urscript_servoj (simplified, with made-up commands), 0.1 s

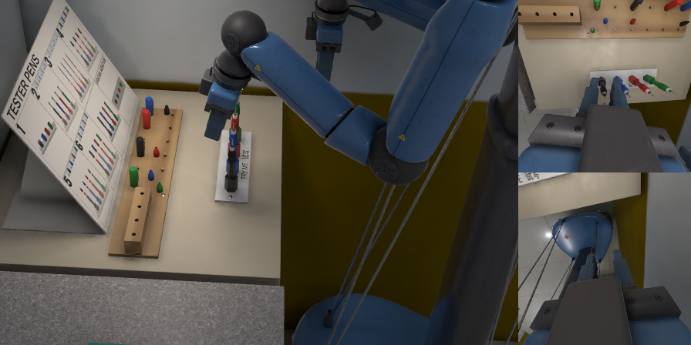R joints 8 -32 141 0 -107 -8, 233 -236 1006, 1 0 -100, 0 -100 0, 30. L joints -32 5 112 -1 -103 20, 439 -2 1023, 21 -11 -97, -20 -98 7, 23. Torso joints 828. Base. Camera 358 1171 1943, 0 -75 -66, -100 -4 5
right: servoj([0.1311, -0.5638, 2.4525, -0.0002, -1.8745, -0.1333])
right: rq_move(175)
left: servoj([-0.5535, 0.0797, 1.9483, -0.0171, -1.7925, 0.3571])
left: rq_move(193)
set_torso([0.828])
set_base([0.000, 0.000, 0.0000])

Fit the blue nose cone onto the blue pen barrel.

right: servoj([0.1305, -0.5649, 2.4533, 0.0001, -1.8741, -0.1327])
left: servoj([-0.5297, 0.1802, 1.7384, -0.0312, -1.7473, 0.5865])
left: rq_move(195)
set_base([0.000, 0.000, -0.0001])
